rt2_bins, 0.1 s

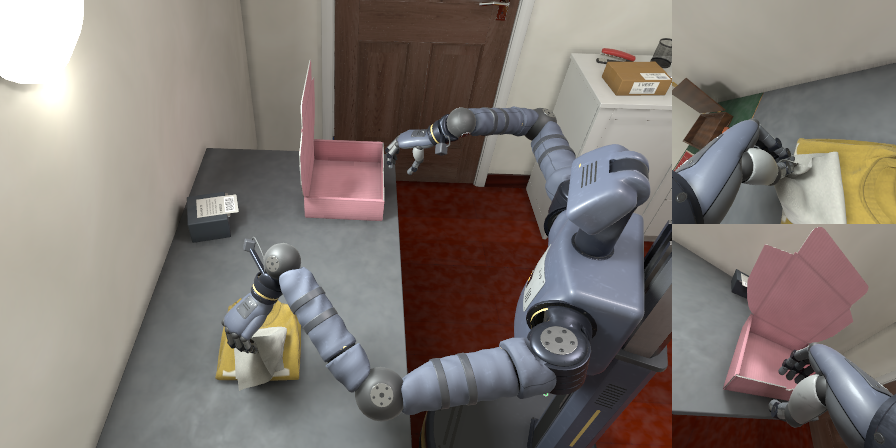R 524 -287 965, 17 0 -98, 98 1 17, 39, tips 15 20 124, 21 74 125, 4 74 125, -13 75 122, -28 76 109. L 671 349 910, 0 -2 -100, -49 -87 1, 0, tips 14 -41 125, 22 -51 126, 4 -50 125, -13 -47 122, -28 -49 109. Base. Camera 255 853 1879, 27 -66 -70, -92 -39 1

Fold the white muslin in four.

0 128 128 128 128 128 128 151 128 128 128 128 128 128 128 128 128 128 128 128 128 128 128 127 132 125 122 130 133 255 128 128 128 128 128 128 128 128 128 128 128 128 128 128 128 128 128 128
